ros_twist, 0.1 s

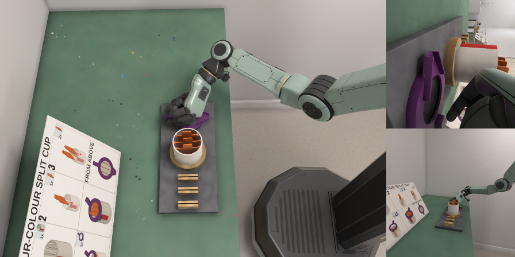R 649 -193 51, 81 9 -58, -8 100 4, 19, tips 19 29 149, 20 80 150, 8 52 89, -13 48 79. Camera 548 398 1181, 2 -43 -90, -100 -3 -1

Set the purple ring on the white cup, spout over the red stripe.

twist: {linear: {x: 0.006, y: 0.001, z: -0.035}, angular: {x: 0.00, y: 0.00, z: 0.00}}
gripper: {position: 0.013}
thumb: {thumb_x: -0.002, thumb_y: 0.014, thumb_z: 0.000}
index: {index_x: -0.003, index_y: -0.021, index_z: 0.000}
middle: {middle_x: 0.000, middle_y: 0.000, middle_z: 0.000}
ring: {ring_x: 0.000, ring_y: 0.000, ring_z: 0.000}
